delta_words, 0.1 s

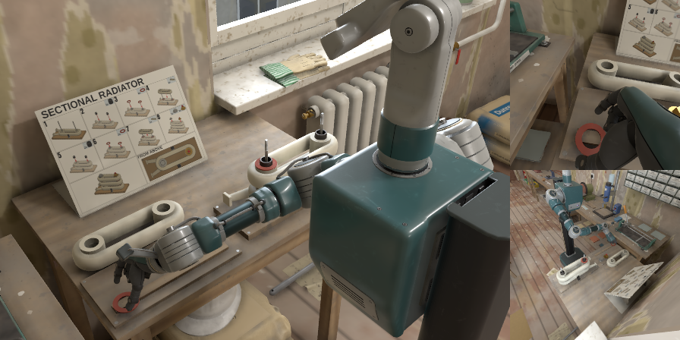R -296 901 797, -41 88 -23, -49 0 87, 46, tips 15 5 124, 15 89 125, 7 44 74, -10 40 66, -21 39 60. Base. Camera 941, -1 59 81, 100 1 0

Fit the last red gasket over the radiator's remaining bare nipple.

R down 3 away 1 tipaway 0t500500500i500499500m500500500r500500500l500500500 B500500500
